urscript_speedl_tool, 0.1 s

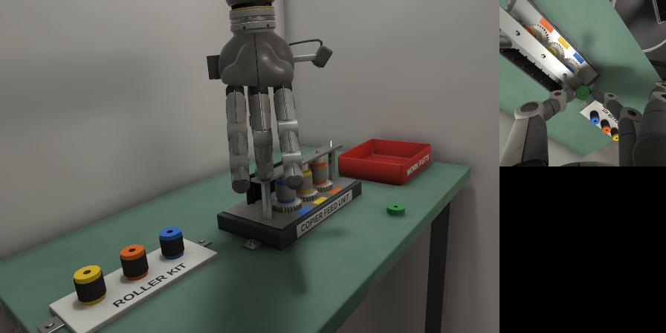R 7 154 523, 0 100 0, 0 0 -100, 33, tips 0 -29 176, 30 123 159, 0 27 179, -30 124 157. Camera 276, -3 30 96, 100 9 0

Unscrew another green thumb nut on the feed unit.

speedl(in_tool([0.000, 0.000, 0.000, 0.01, -0.02, 0.14]), a=5)
rq_move(199)
set_thumb([0.000, 0.000, 0.000])
set_index([0.000, 0.000, 0.000])
set_middle([0.000, 0.000, 0.000])
set_ring([0.000, 0.000, 0.000])
